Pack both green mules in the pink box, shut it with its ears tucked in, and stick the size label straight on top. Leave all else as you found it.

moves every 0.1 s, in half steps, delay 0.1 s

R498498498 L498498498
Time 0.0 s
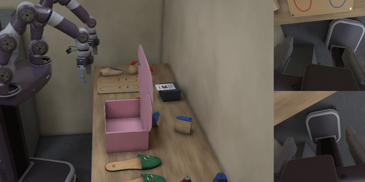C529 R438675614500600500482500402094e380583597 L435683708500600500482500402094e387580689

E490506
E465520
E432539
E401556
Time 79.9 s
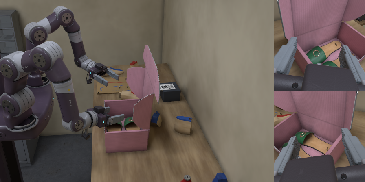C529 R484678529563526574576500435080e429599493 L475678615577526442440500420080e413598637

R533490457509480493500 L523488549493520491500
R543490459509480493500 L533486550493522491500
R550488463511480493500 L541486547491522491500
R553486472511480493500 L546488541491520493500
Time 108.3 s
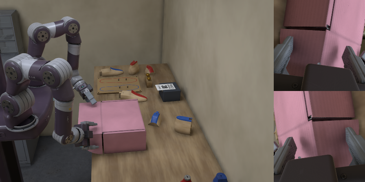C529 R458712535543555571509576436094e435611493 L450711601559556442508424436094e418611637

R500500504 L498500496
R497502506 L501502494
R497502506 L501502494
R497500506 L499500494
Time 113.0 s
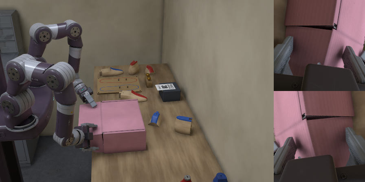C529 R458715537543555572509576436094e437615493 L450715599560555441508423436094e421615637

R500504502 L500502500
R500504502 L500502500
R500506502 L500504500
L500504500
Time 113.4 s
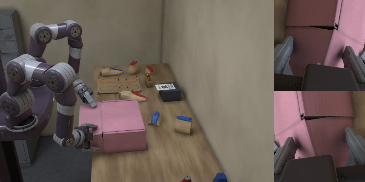C529 R458716537543555572509577436094e437616493 L450716599560555441508423436094e421616637

R498506502 L500504500
hold
L500504498
R498504502500500502500
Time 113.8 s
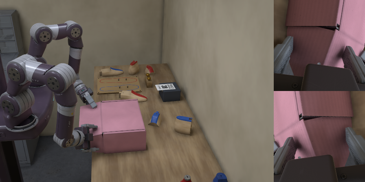C529 R458716537544554572509577436094e438616493 L450716599560555441507423436094e421616638

hold
hold
hold
R498504502496500502500 L498502500504498502500
R498504500492500501500 L496504500508498503500
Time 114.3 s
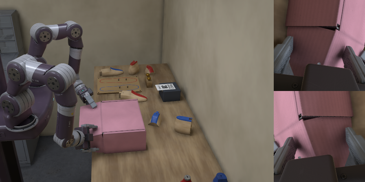C529 R458717537543555572509577436094e438616493 L450716599560555441508423436094e421616637

R498504498488500501500 L494504499512500503500
R496502496486500498500 L492504501516500504500
R496504496482500498500 L494504503518500502500
R498504496480500498500 L494504503520500502500
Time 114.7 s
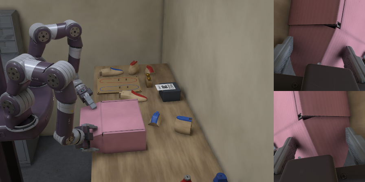C529 R458717537543560567509571431094e436613496 L449717599559560446509429430094e420613634

R498506496480500500500 L496504504520500504500
R498506496480502498500 L498504504520500504500
R500508496480502498500 L498506504520500502500
R498510496480500500500 L498508504522500502500
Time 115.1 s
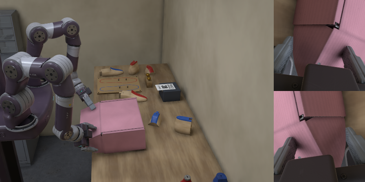C529 R457717536545567559510562422094e434609501 L448717600558568454510439422094e419609628

R498512496478500500500 L498510502522500504500
R500514498478500500500 L500512502519500506500
R504500500502500500500 L504500500498500500500
R504500502
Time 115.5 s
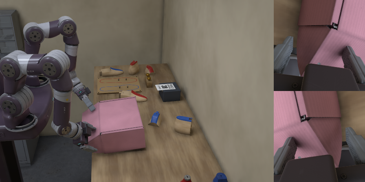C529 R456717535546572552512553416094e432608503 L447717601558572462511447416094e418608625

hold
hold
hold
hold
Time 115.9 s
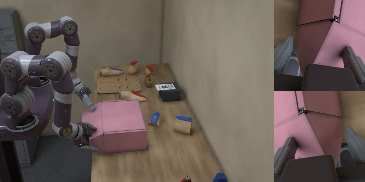C529 R457717535546570555511557419094e433608502 L448717601558570459510444418094e418608626

R498496500494500501500 L500494504
R496494500488498503500 L499486506
R496490500484498502500 L499478506
R494488499479496504500 L502470504502500500500
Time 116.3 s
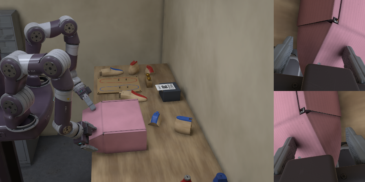C529 R457717535544573551511552415094e430604506 L448715601558571460510445417094e416605626

R496488500479496504500 L506458501508504497500
R496490502484498502500 L511452493515510492500
R496492502486500502500 L517444488519514490500
R494492499486498502500 L524442485521514490500
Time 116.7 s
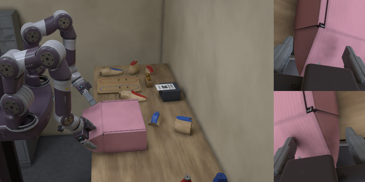C529 R456715535542581542512541409094e426599512 L450707601559572463505451413094e410595620

R494492499486498500500 L530450481521514488500e472456459
R494492501488498501500 L535460478521514488500
R496492504488498501500 L539470472521514490500
R495492506488500503500 L544476467519512490500
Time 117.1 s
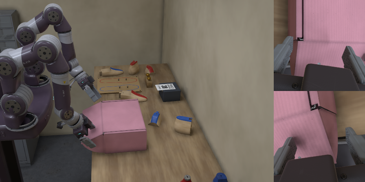C529 R455713535541585534512532406094e422595515 L457697597561573469493466406094e404588611

R493490505490500501500 L551482459519512490500
R491490505490500501500 L557484454519512490500
R491492505490498501500 L562486451519512490500
R491494505490498501500e488490515 L562488453517512490500
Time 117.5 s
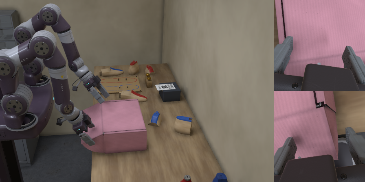C529 R454711536540588527512524404094e417593519 L469693588563573474483480403094e404589604

R491496505490500501500 L562494453515512492500
R491498507490500503500e494494517 L560500452513510493500
R491500511490498503500 L560502450511508493500
R489500511490498503500 L562504453509506495500
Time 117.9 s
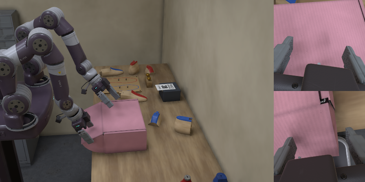C529 R452711538538590520512517402094e415591522 L482693577565572477474492404094e410592598

R487500513490500503500 L559508454506504497500
R486500517490500503500 L557510456506504497500
R484500520492498503500 L556514464507504495500
R483502522492498503500 L553516474507504495500
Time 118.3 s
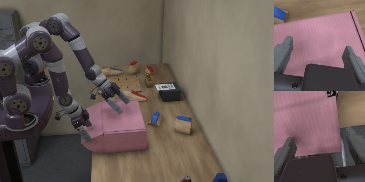C529 R450711541537592513513509401094e413591526 L495695567566572479471498404094e418598592

R482510532489500505500 L544524481
R479520542487500507500 L538530488
R481524542489500507500 L527530495
R484520534493498505500 L518524500
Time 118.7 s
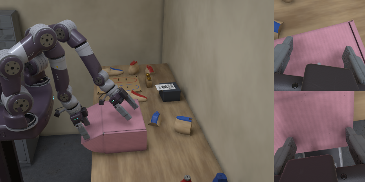C529 R446714548533594506513501401094e417592538 L504700563567572479469501405094e425605589

R490510519498498502500 L508512503
L502504502
hold
hold
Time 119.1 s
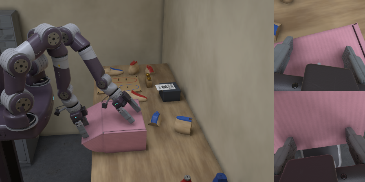C529 R445716551532595504513499401094e417593541 L506703563567571479469501405094e427607589

hold
hold
L498502500
L498506500
L498512500
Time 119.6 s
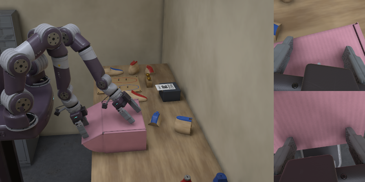C529 R445716551532595504513499401094e417593541 L506703563567571479470501405094e427607589

L498514502
L498516502
hold
L498516502
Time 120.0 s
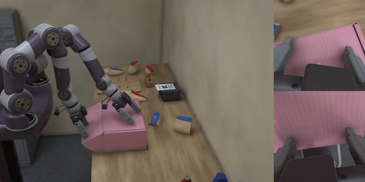C529 R444716551532595504514499401094e417593541 L506704563568570478470500405094e427608589

L498518502
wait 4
R502502500
R504504498
R506508499
R508512499500502500500
R510514499
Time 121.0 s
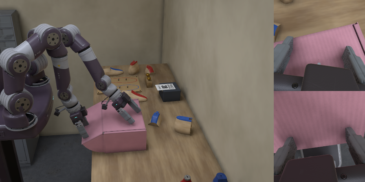C529 R445717551532595504513499401094e418594542 L506704563568570478470500405094e428608589

R510514501
R510514501
R510512501
R510512501500500500500
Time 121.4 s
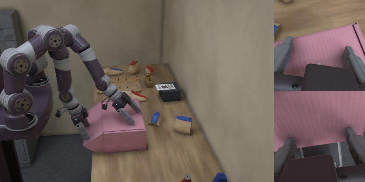C529 R446719551533594504513499401094e420596542 L506704563568570478470500405094e428608589

R512512501
R512512501
R512512501500500498500
R514514502
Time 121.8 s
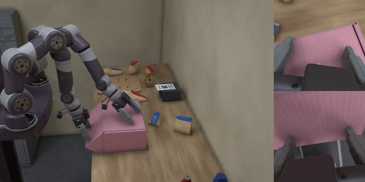C529 R447721552533594504513499401094e421598543 L506704563568570478470500405094e428608589

R514514502
R516514502500500500500
R516514502500500498500
R516514504
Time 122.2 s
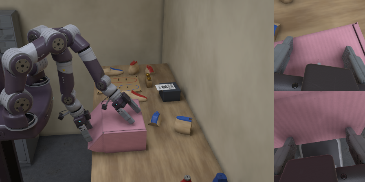C529 R449722552534594504513499401094e422600544 L506704563568570478470500405094e428608589

R514512502
R514512502500500498500
R516512502
R518512502500500498500
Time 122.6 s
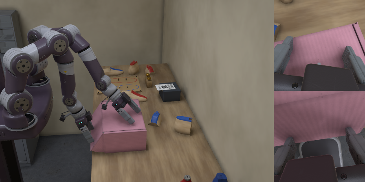C529 R451724552536593504513499401094e424602544 L506704563568570478470500405094e428608589

R518510502500500498500
R518510502500500496500
R518508502
R520508502500500496500
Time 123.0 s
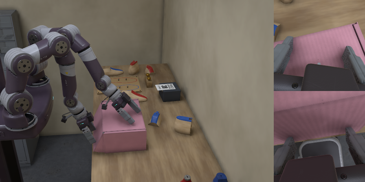C529 R453725552538592504512499401094e425603544 L506704563568570478470500405094e428608589

R520508502
R520508502502500496500
R520506502503500494500
R522506504
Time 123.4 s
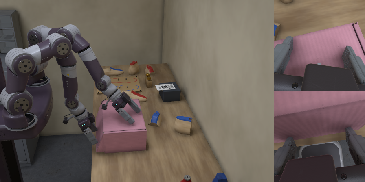C529 R456726552540592504512499401094e426605544 L506704563568570478470500405094e428608589

R524504505501500494500
R524502505501500494500
R522502504501498494500
R522502504501498494500
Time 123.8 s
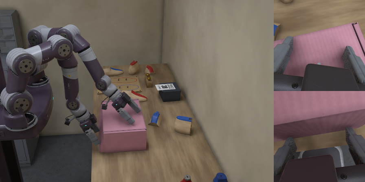C529 R458727553542591504512499401094e427607545 L506704563568570478470500405094e427608589

R522500504501500494500
R522500504503500494500
R520500504503500494500
R516500504
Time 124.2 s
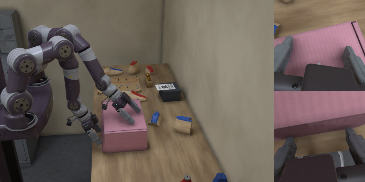C529 R461728553544589505513499401094e428608545 L506704563568570478470500405094e428608589

hold
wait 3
R512500503
R514500504
R516500504
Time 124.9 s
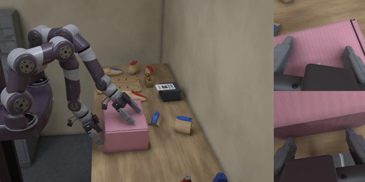C529 R461728553545589505513499401094e428608545 L506704563568570478470500405094e427608589

R516500504
R514500502
R516498504
R514500504
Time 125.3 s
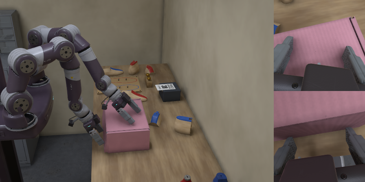C529 R463728553545589505513499401094e429608544 L506704563568570478470500405094e428608589

R516498504
R516500504
R518500504
hold
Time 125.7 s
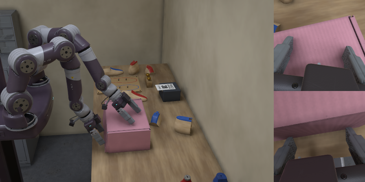C529 R464728553545589505513499401094e429608544 L506704563568570478470500405094e427608589

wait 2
L498520504
L498526504
L498530504
L498532504
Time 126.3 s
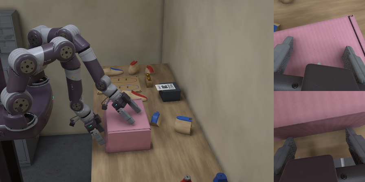C529 R464728554545589506513499401094e429608544 L506704563569569478470500405094e428608589

L498534504
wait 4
R508500501
R506500501 L498536504
R504502500
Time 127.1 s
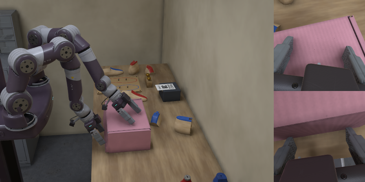C529 R464728554546589506513500401094e429608544 L506704563569569478470500405094e428609589

R502504500
R500506500
R500508500 L493536505
R502510500
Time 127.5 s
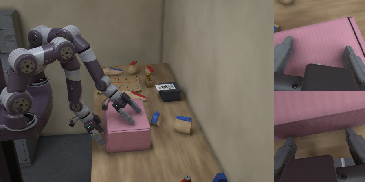C529 R463729554546589505513500401094e429609545 L506704563570568478470500405094e428609589

R502510500
R502510500
R502508500
R504506500
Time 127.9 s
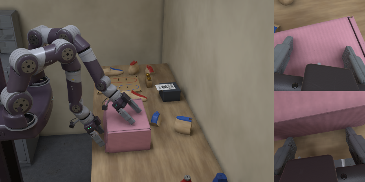C529 R463731554546589505513500401094e430611546 L506704563570568478470500405094e428609589

R506504501
R510502499
R514502500
R518500502
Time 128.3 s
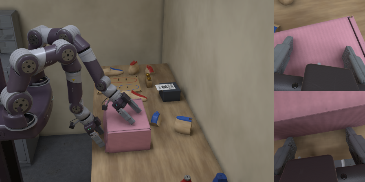C529 R463731553546589506513499401094e431611545 L506704563570568478470500405094e428609589

R522500502
R526500505
R528500505
R524502505
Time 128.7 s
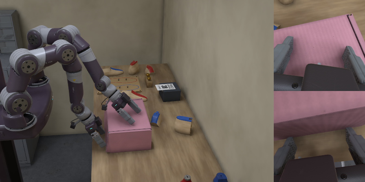C529 R465731553545589505513499401094e431612545 L506704563570568478470500405094e428609589

R522502502
hold
R522502504
hold
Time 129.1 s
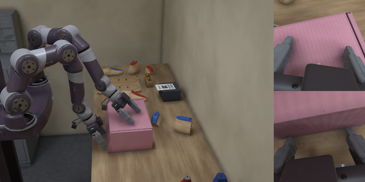C529 R466731553545589505513499401094e432612545 L506704563570568478470500405094e428609589

R518500504
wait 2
R514500504 L497524506
R510500503 L500514504
R506500503 L506500505
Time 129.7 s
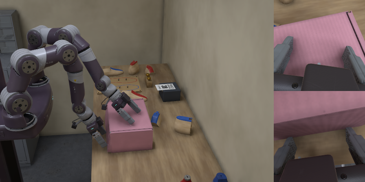C529 R466731554545589506513500401094e432612545 L506704563568570478470500405094e428608589

R498500502 L510486503504498504500
L516484504502490502500
L520488502502482504500
L526496503501480506500
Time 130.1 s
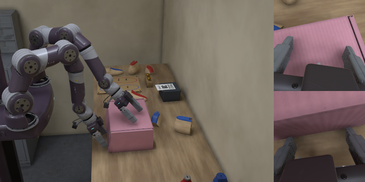C529 R466731554546589506513500401094e431612545 L509702564567572484476500403094e429607588

L532498502502478504500
L536500502502476504500
L536500502502476504500
L538500500502478504500
